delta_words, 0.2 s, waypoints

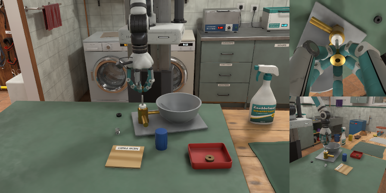R -30 395 963, -1 100 0, 25 0 97, 21, tips 0 -18 146, 17 -6 146, 11 15 146, -11 15 146, -17 -6 146. Base. Camera 568, -2 41 91, 100 4 0

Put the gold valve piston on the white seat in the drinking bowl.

R right 1 down 7 near 1 ccw 1 close 15t500507497i488503493m494491495r507490494l510505494 B500500500
